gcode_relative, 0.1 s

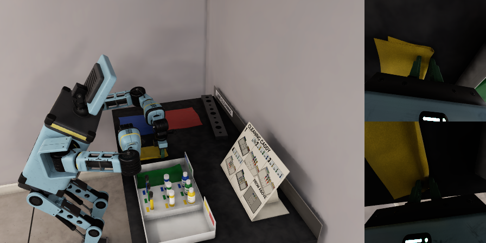R 355 -10 14, -1 5 -100, 21 -98 -5, 20. L 535 23 14, -1 5 -100, 20 -98 -5, 21. Base. Camera 596 -1563 1216, 3 85 -53, 100 -5 -2

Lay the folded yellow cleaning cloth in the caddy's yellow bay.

T1 G91 G1 X0.1 Y1.1 Z0.0 A0.0 B0.0 C0.0 S16.4
T2 G91 G1 X0.2 Y-1.1 Z-0.1 A0.0 B0.0 C0.0 S17.7
